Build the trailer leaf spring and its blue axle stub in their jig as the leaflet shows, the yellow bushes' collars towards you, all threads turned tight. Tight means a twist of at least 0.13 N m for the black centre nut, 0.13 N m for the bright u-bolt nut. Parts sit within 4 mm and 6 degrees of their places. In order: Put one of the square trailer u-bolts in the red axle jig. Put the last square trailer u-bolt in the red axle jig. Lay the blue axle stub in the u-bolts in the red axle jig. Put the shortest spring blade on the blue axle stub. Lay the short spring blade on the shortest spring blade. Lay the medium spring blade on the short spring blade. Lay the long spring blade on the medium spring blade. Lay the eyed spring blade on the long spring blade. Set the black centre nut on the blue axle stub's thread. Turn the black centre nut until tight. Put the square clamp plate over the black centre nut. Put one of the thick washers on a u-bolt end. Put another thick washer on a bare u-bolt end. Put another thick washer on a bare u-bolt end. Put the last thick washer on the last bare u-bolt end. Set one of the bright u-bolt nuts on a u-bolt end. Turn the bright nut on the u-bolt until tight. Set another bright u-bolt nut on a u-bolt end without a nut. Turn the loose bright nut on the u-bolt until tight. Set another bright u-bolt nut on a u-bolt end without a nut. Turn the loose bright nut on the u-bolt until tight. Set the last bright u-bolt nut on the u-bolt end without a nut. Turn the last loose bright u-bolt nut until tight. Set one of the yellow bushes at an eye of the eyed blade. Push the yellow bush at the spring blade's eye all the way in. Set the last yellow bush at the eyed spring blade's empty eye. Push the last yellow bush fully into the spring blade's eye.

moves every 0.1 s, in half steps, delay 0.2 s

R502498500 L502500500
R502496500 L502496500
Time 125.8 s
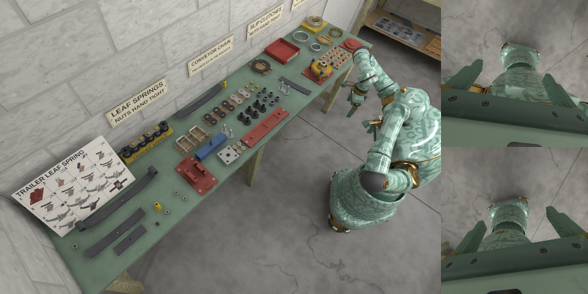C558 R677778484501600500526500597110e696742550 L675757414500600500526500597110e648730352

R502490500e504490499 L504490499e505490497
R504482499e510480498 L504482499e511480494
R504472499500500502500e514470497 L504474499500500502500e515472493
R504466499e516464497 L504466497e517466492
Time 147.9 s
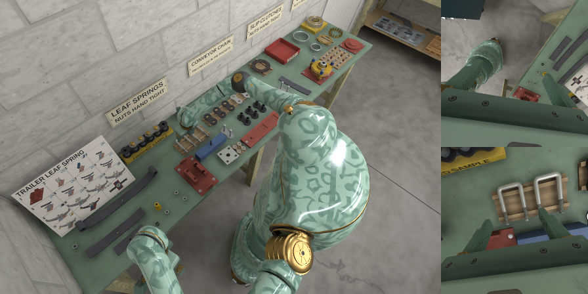C558 R453793444483597518572500569084e522704449 L461715279499600500413499549110e501676219

R505528495
R502512500
R502504500
hold
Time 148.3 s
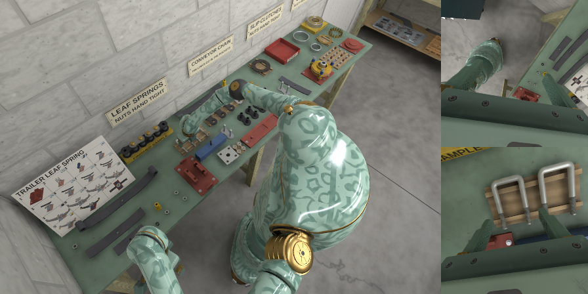C558 R454802443482597518572500569084e521708447 L461715279499600500413499549110e501676219

hold
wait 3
R502496500
hold
hold
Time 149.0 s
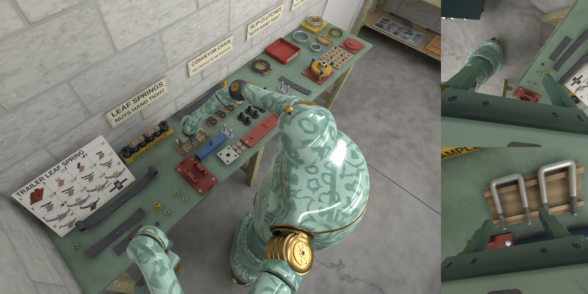C558 R454803443482597518572500569084e521708447 L461715279499600500413499549110e501676219

hold
R495518503500500502500
R489538506498500502500
R486552509498498502500
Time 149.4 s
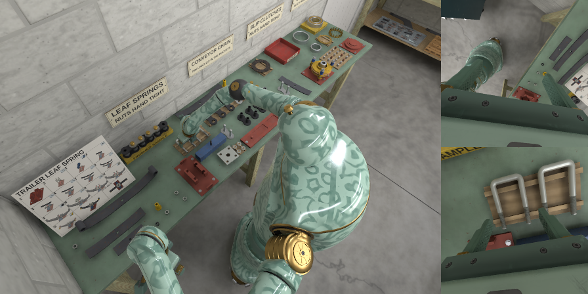C558 R454803443482597518572501569084e521709447 L461715279499600500413499549110e501676219

R488554509
R491544506
R495528505
hold
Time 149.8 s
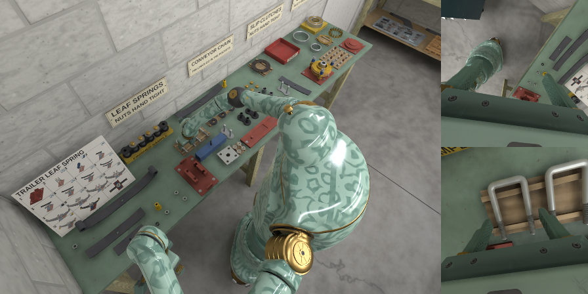C558 R451813445481597517572502569084e520718441 L461715279499600500413499549110e501676219

hold
R500498500
hold
R500500500500500500460
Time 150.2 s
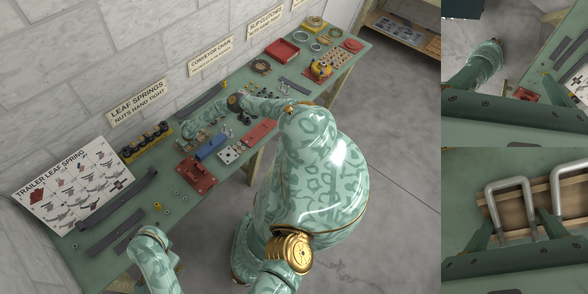C558 R451816445481597517572502570084e520720439 L461715279499600500413499549110e501676219

R500500500500500500460
R502498500500500500460
R502498500500500500490
R500498500500500500490
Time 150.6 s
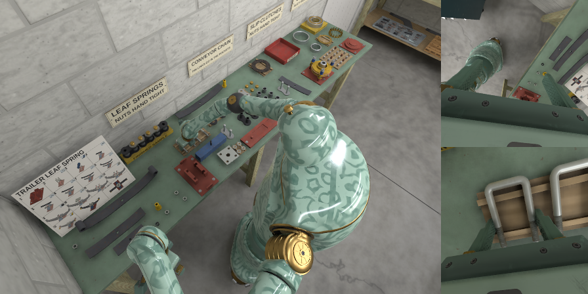C558 R451816445481597517572502570070e520720439 L461715279499600500413499549110e501676219

R500498500500500500490
hold
hold
hold
hold
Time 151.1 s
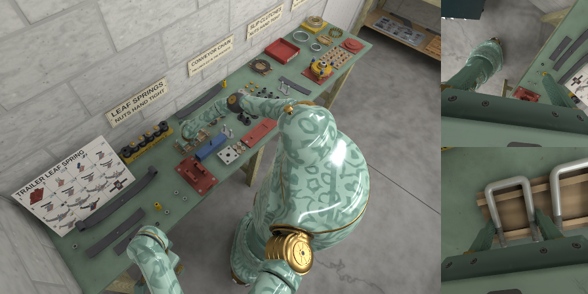C558 R451816445481597517572502570070e520720439 L461715279499600500413499549110e501676219

R501482494
R504464489500496500500
R505456485492478491500
R509460484486458482500
R508462482483446477500
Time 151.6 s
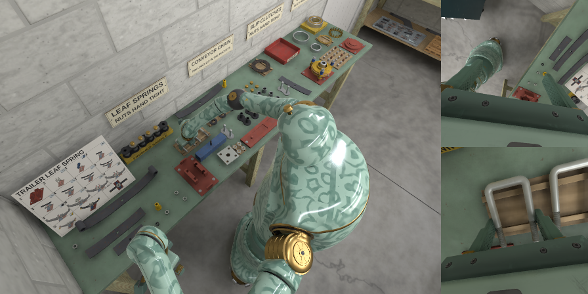C558 R451810443482597515567502574070e520716443 L461715279499600500413499549110e501676219

R511464483484442475500
R511464483488440472500
R511464483492440471500
R513466483494442471500
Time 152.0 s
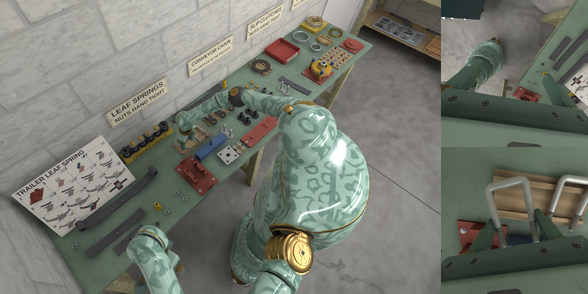C558 R453803440496600500533501594070e520715443 L461715279499600500413499549110e501676219

R513468483496442470500
R515470483500442471500
R515472483504442471500
R513474485508442472500
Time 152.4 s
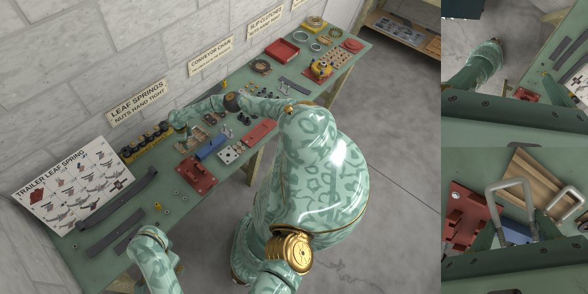C558 R456797436517599500491501600070e514715434 L460715279499600500413499549110e501676219

R513476483510442471500
R511476485513442473500
R511478483515442474500e482492463
R509480484518442478500e487486476
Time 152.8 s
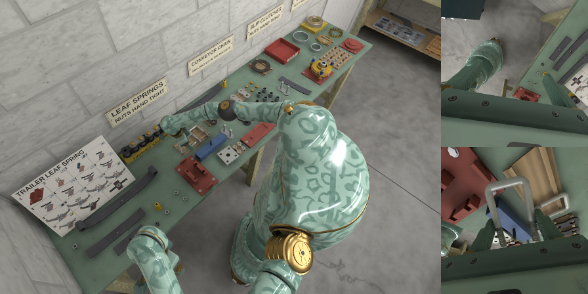C558 R459792433533593518451500587070e509715422 L460715279499600500413499549110e501676219

R508482482520442479500e491488486
R508484480523442481500e494490491
R508486478523442483500e493490495
R505488476525442484500
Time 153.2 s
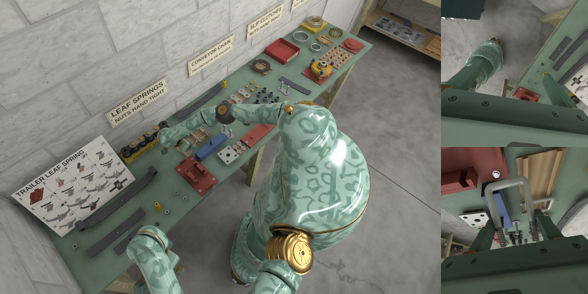C558 R461789429532583546419499559070e507713419 L461715279499600500413499549110e501676219

R503490475526442488500
R502490473527442492500
R502492471527444494500
R502494469528444498500
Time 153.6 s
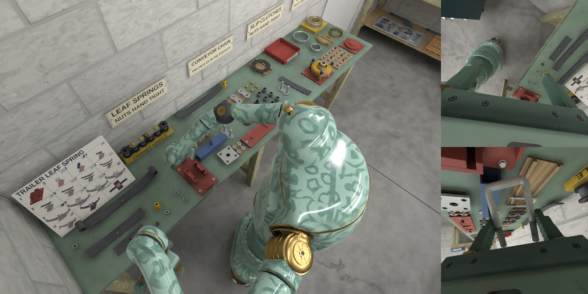C558 R462787424514569571402499520070e506711418 L460715279500600500413499549110e501676219

R499492467529442502500e501510496
R499492465529442504500e507522505
R498492464528444506500e509528504
R500496463527444511500e512532508
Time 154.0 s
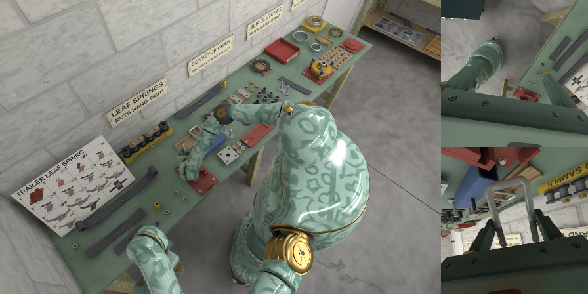C558 R462786418481552583402499478070e506713417 L460715279500600500413499550110e501676219

R498496464525444513500e517534511
R499502465523446513500e522540516
R500504469519452514500e522540518
R503510475512470510500e519538510
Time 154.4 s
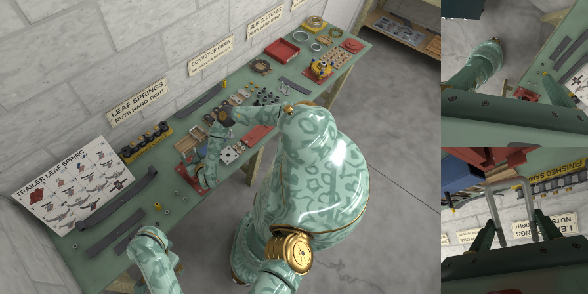C558 R461785411444533576419499441070e509719420 L461715279499600501413499549110e501675219

R502512481505488505500e514530499
R502506489502496502500
hold
R502500500
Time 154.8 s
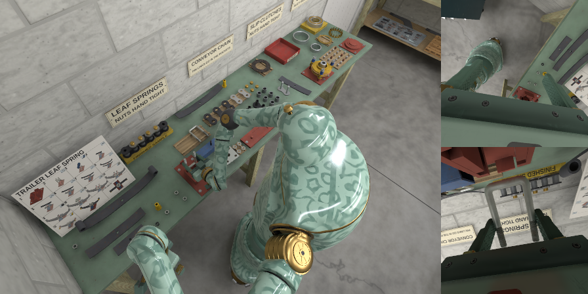C558 R461787407433526569428499430070e512725420 L460715279499600501413499549110e501676219

hold
hold
R500502502
R500506502e507512503
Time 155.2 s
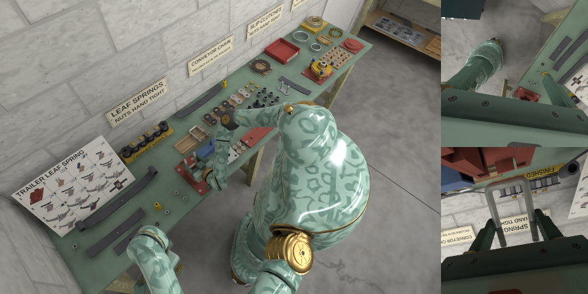C558 R461788407433526569428499430070e512725420 L461715279499600500413499550110e501676219

R500508502e511518504
R501510504e511518504
R501510504
R502510502
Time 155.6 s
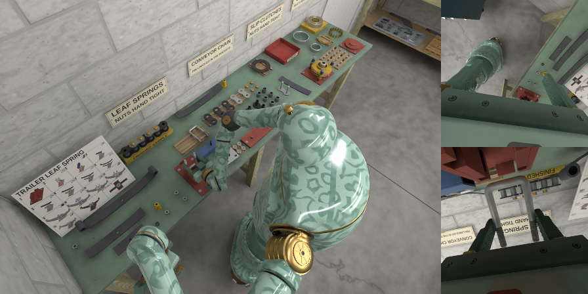C558 R461790407433526569428499430070e514728421 L461715279499600500413499549110e501676219

R502508500
R502510500
R500510500
R500510500e505514497
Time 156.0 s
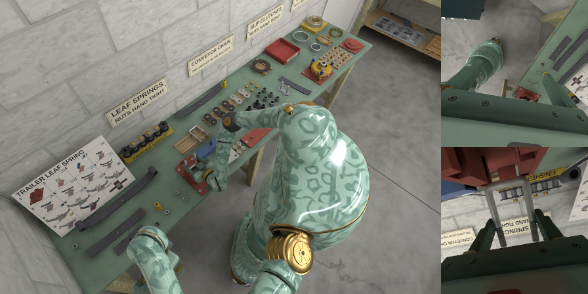C558 R461792408433526569428499430070e514730420 L461715279499600500413499549110e501676219

R502510500e510518500
R502510500e510516500
R502510500
R502510500
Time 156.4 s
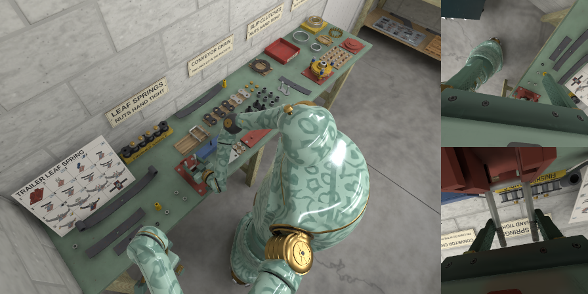C558 R461794407433526569428499430070e516732420 L461715279499600500413499549110e501676219

R500510500
R500510500
R502510500
R502510500
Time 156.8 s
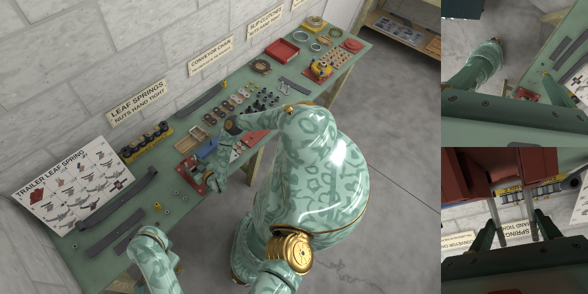C558 R461797408433526569428499430070e516734419 L461715279499600500413499549110e501676219

R502510500
R502510500e507514496
R502510500e512516499
R500510502e510516498
